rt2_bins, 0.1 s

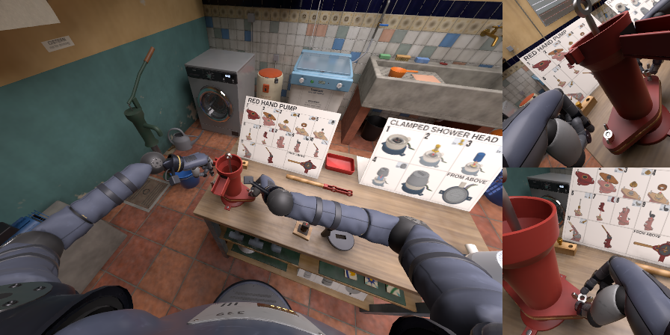R 483 31 82, 13 51 -85, 97 -26 -1, 5, tips 16 31 124, 16 58 126, 7 45 64, -10 43 58, -21 41 52. L 542 206 97, 13 -31 -94, -67 67 -31, 0, tips 21 -44 80, 18 -48 125, 6 -44 74, -10 -40 66, -22 -39 60. Base. Head 5 50. Camera 127 6 648, 64 5 -77, 8 -100 0

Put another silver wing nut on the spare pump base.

0 128 128 127 126 125 128 255 128 128 128 128 128 128 128 128 128 128 128 128 128 128 128 128 128 128 128 128 128 255 128 128 128 128 128 128 128 128 128 128 128 128 128 128 128 128 128 128 128 128
